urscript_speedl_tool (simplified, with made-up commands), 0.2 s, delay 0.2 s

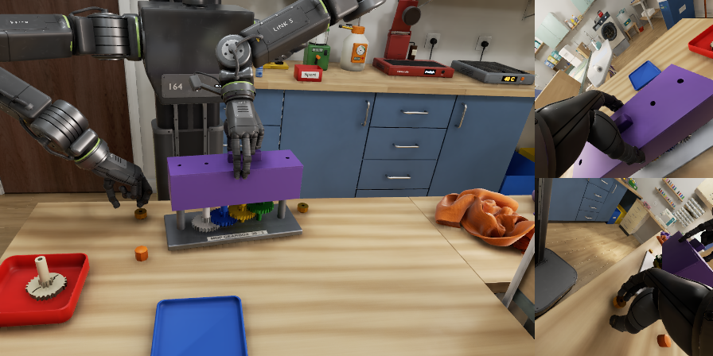R -255 443 696, 0 100 1, 95 0 31, 32, tips 12 17 104, 20 61 105, 6 61 105, -8 34 56, -18 33 50. L -37 330 679, -1 100 -1, -29 1 96, 71, tips 13 1 105, 20 -82 105, 6 -82 105, -9 -35 47, -18 -34 43. Base. Camera 481, 3 47 88, 100 -7 0

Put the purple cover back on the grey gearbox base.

right: speedl(in_tool([0.000, 0.000, 0.000, 0.00, 0.00, 0.00]), a=5)
right: rq_move(155)
right: set_thumb([0.000, 0.000, 0.000])
right: set_index([0.000, 0.000, 0.000])
right: set_middle([0.000, 0.000, 0.000])
right: set_ring([0.000, 0.000, 0.000])
right: set_little([0.000, 0.000, 0.000])
left: speedl(in_tool([-0.002, 0.000, 0.051, 0.00, 0.00, 0.00]), a=5)
left: rq_move(78)
left: set_thumb([0.000, 0.000, 0.000])
left: set_index([0.000, 0.000, 0.000])
left: set_middle([0.000, 0.000, 0.000])
left: set_ring([0.000, 0.000, 0.000])
left: set_little([0.000, 0.000, 0.000])
set_base([0.000, 0.000, 0.00])
